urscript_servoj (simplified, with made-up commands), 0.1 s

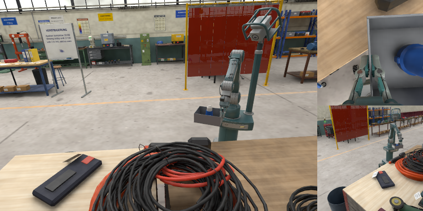R joints 9 4 115 1 31 -1, 509 -74 1052, 49 -8 -87, -15 -99 0, 3. Base. Camera 1663 -87 1609, -86 -32 -39, -33 94 -4
servoj([0.1597, 0.0704, 2.0123, 0.0108, 0.5348, -0.0149])
rq_move(245)
set_base([0.000, 0.000, 0.0000])

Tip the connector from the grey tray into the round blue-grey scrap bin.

servoj([0.1535, 0.0675, 2.0129, -0.0103, 0.5361, 0.0034])
rq_move(255)
set_base([-0.004, -0.060, -0.1096])
